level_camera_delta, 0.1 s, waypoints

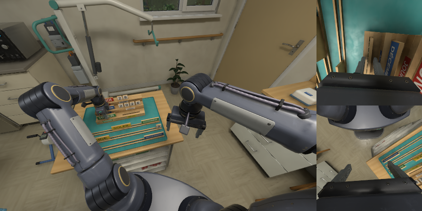R 103 408 240, 0 100 0, -96 0 27, 110. L -378 630 499, 0 100 0, -25 0 97, 24. Base. Camera 1433, 0 72 69, 100 0 0

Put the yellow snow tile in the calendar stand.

R500500500500500500500 L500470500500500500500 B500500499
